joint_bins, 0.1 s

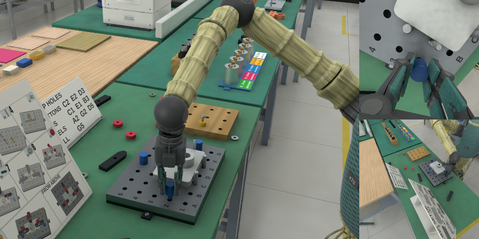R joints 126 25 54 102 -59 -68 -18, 722 -43 89, -1 0 -100, -98 21 1, 25. Torso joints 583. Base. Camera 842 889 815, -13 -87 -48, -99 13 3

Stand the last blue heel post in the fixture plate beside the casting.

128 128 128 128 128 128 128 43 128 128 128 128
